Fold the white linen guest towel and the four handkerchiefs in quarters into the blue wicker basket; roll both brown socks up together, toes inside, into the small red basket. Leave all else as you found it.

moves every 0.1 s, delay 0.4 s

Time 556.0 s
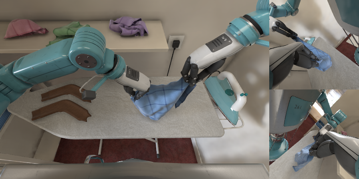C555 R548567304499600500401499485000t514541625i521548625m505549627e625545275 L507585305500599513400499505000t513461625i522453625m504452625e414561296 E500554

R527510493500488500500 L522489494496510501500
R523510494500490499500 L520492495497509500500
R517508496500493499500 L515494496497507500500
R511506497500495500500 L510496497498505500500
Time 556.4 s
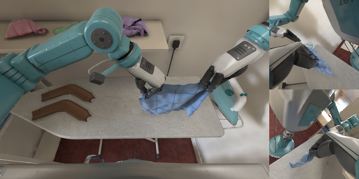C555 R562570301500600500405500467000t514541625i521548625m505549627e631544266 L516578301501600506402500522000t513461625i522453624m504452625e425557301 E500554

R505503498500497500500
hold
L500500500500500500500
hold
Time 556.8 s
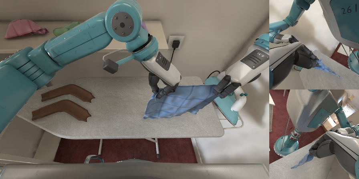C555 R571574298500600500411500455000t514541625i521548625m505549627e633544260 L524575299500600501406500534000t513461625i522453624m504452625e436554304 E500554

hold
hold
R500500500
hold
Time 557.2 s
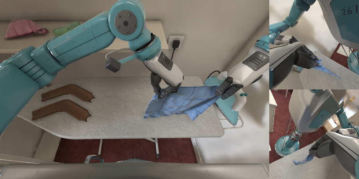C555 R572574298500600500411500454000t514541625i521548625m505549627e634544259 L524574299501600500406500535000t513461625i522453624m504452625e437554304 E500554

hold
hold
hold
hold
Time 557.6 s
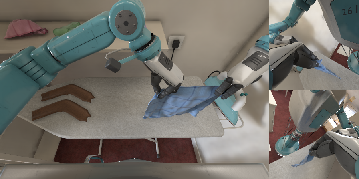C555 R572574298500600500411500454000t514541625i521548625m505549627e634544260 L524574299500600500406500535000t513461625i522453624m504452625e437554304 E500554

hold
hold
hold
hold
